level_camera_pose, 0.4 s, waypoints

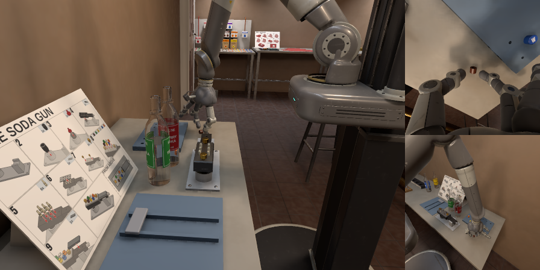R 7 412 1090, -5 100 3, -58 -5 81, 29, tips 0 -27 176, 30 124 157, 0 25 178, -30 123 159. Base. Camera 451, 1 39 92, 100 -2 0
R502603523495600503442495581029t500500500i500500500m500500500r500500500 B500500500

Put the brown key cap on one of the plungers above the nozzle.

R503602523459587475446499584029r500502498
